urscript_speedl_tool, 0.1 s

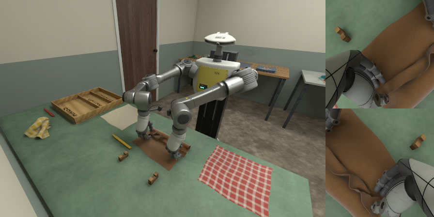R -60 555 679, 27 82 50, -39 57 -72, 21, tips 15 32 135, 25 69 136, 7 70 136, -11 70 132. L 96 555 555, 40 82 41, 58 -57 58, 21, tips 15 -32 134, 25 -69 135, 6 -70 136, -11 -70 132. Base. Camera 1410, 1 50 87, 100 -3 0

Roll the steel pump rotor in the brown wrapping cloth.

speedl(in_tool([-0.017, 0.015, -0.055, -0.16, 0.02, -0.02]), a=5) # right
rq_move(202) # right
set_thumb([0.000, 0.000, 0.000]) # right
set_index([0.000, 0.000, 0.000]) # right
set_middle([0.000, -0.013, 0.000]) # right
set_ring([0.000, 0.000, 0.000]) # right
speedl(in_tool([-0.004, -0.006, -0.062, 0.16, 0.02, 0.01]), a=5) # left
rq_move(203) # left
set_thumb([0.000, 0.000, 0.000]) # left
set_index([0.000, 0.000, 0.000]) # left
set_middle([0.000, 0.000, 0.000]) # left
set_ring([0.000, 0.000, 0.000]) # left
set_base([0.000, 0.000, 0.00])
